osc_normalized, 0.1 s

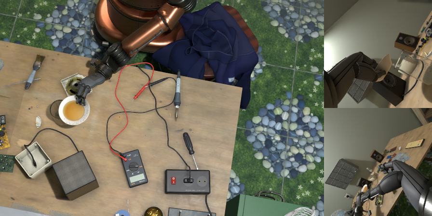R 424 -388 287, 71 69 14, 69 -66 -29, 81, tips 13 -10 103, 18 89 104, 3 90 105, -11 90 102. L 766 -103 123, 83 -20 -52, -39 46 -80, 0, tips 16 -33 104, 17 -44 106, 6 -43 105, -10 -43 101. Camera 1259 172 1775, -30 1 -95, -18 98 6

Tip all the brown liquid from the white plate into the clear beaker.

[0.000, 0.000, 0.000, 0.000, 0.000, 0.000, -1.00, 0.000, 0.000, 0.000, 0.000, 0.000, 0.000, 0.000, 0.000, 0.000, 0.000, 0.000, 0.000, 0.009, -0.001, 0.000, 0.044, 0.009, 0.000, 1.00, 0.000, 0.000, 0.000, 0.000, 0.000, 0.000, 0.000, 0.000, 0.000, 0.000, 0.000, 0.000]
